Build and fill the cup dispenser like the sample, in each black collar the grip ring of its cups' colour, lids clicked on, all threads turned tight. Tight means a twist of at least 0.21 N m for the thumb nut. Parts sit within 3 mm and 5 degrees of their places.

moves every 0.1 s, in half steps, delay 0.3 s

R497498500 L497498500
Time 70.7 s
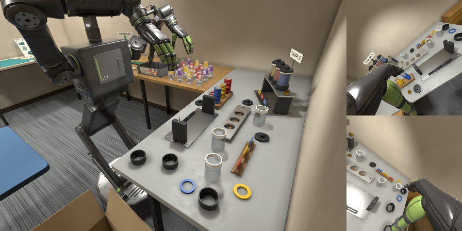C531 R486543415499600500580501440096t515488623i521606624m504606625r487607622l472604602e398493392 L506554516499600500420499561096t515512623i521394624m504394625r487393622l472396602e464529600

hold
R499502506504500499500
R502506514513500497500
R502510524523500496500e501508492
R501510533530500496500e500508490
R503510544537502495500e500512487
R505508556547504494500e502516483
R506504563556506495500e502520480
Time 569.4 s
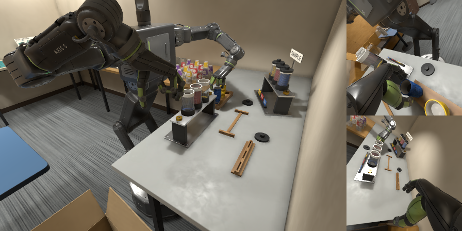C531 R488549357500600500589500546077t515501624i524592625m506593626r490540566l479539559e403527368 L561609505500600500592500539056t515487624i524416625m506416625r490460565l479461559e563538578

hold
Lt500495500i500505500m500505500
hold
Lt500495500i500505500m500505500
Lt500496500i500505500m500505500
Lt500496500i500505500m500505500
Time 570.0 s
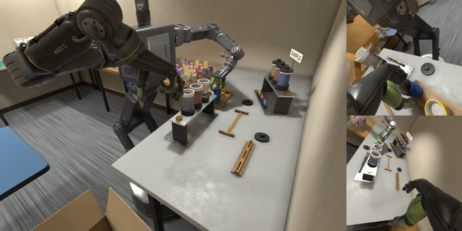C531 R488549357500600500589500546077t515501624i524592625m506593626r490540566l479539559e403527368 L561609505500600500592500539055t515488624i524419625m506418625r490460566l479461560e563538578

Lt500496500i500505500m500505500
Lt500496500i500505500m500505500
Lt500496500i500505500m500505500
Lt500496500i500505500m500505500
Lt500500499i500501500m500501500
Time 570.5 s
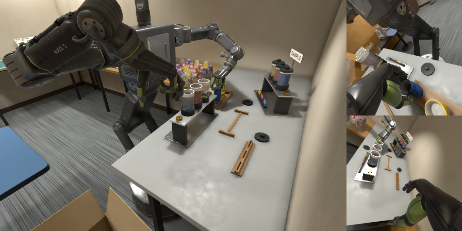C531 R488549357500600500589500546077t515501624i524592625m506593626r490540566l479539559e403527368 L561609505500600500592500539042t515483624i524426625m506425625r490460566l479461560e563538578

Lt500495499i500501499m500501499r500500499
Lt501490498i499503499m500503498r500500497l500500497
Lt501487498i499505499m500505498l501500497
Lr500500497
Li500506499m500506499r500500497l501499498
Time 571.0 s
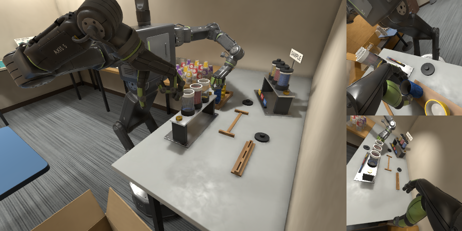C531 R488549357500600500589500546077t515501624i524592625m506593626r490540566l479539559e403527368 L561609505500600500592500539040t515482624i524428625m506427625r490460566l479461560e563538578

Ll501499498
Lr500500497l500500498
Lr500500497l500500498
hold
L498490501r500499497l500499498
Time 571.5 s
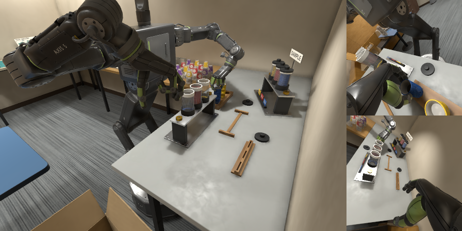C531 R488549357500600500589500546077t515501624i524592625m506593626r490540566l479539559e403527368 L561609505500600500592500539037t515480624i524428625m506428625r490460561l479460555e563538578

L498474501
L498462501
L498456501r499499499l500499498
L496440498
L492420494
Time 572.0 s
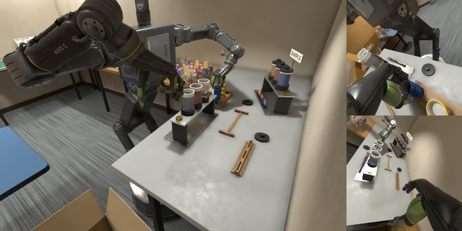C531 R488549357500600500589500546077t515501624i524592625m506593626r490540566l479539559e403527368 L561605505500600500592500539037t515480624i524428625m506428625r490459557l479459552e562538579

Re498500501 L486406483500502500500r500499499e505476493
L478400474
L473402468501504502500
L468404462501506502500
L465408458500506500500
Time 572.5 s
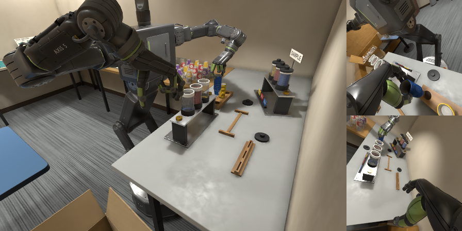C531 R488549357500600500589500546077t515501624i524592625m506593626r490540566l479539559e403527368 L559586502501600500592500539037t515480624i524428625m506428625r490458556l478458551e562534580

L463408455498504501500e524460454
L460410452498504501500e523452447
L458414449500506500500
L457418448500506500500
L456422443498506501500
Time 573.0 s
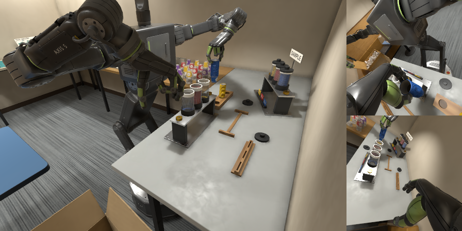C531 R488549357500600500589500546077t515501624i524592625m506593626r490540566l479539559e403527368 L551560490500600500594500535037t515480624i524428625m506428625r490458556l478458551e568526570

L452428439498508501500e511448423
L448436434500508500500e505444415
L444446429500508500500e501450411
L440460425498508501500e497458406
L438480422498508501500e493466404
